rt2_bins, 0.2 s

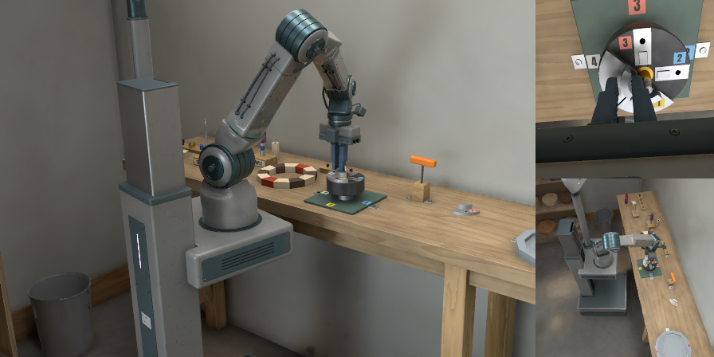R 417 -31 99, -3 0 -100, 18 -98 -1, 14. Base. Camera -892 -1448 720, 57 76 -32, 79 -61 -4

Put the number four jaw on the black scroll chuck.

0 130 124 149 128 128 125 222 128 128 128
